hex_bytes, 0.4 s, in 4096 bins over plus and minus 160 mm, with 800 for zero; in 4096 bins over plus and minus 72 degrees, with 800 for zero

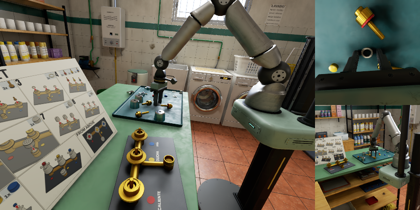R 28 321 794, 0 100 0, -50 0 -87, 42. Base. Camera 1210, 3 39 92, 100 -8 0

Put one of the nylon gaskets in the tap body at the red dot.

802800816800800800FC1800800800
